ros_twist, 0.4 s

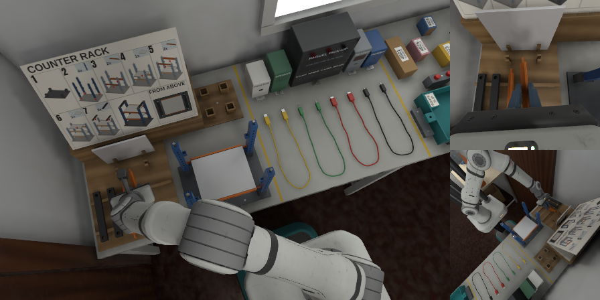R 497 434 906, 51 3 -86, 3 -100 -2, 13. Camera 206 235 1894, 30 -10 -95, -35 -94 -1

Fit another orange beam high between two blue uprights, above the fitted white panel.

twist: {linear: {x: 0.034, y: -0.047, z: 0.160}, angular: {x: 0.12, y: -0.14, z: 0.63}}
gripper: {position: 0.000}
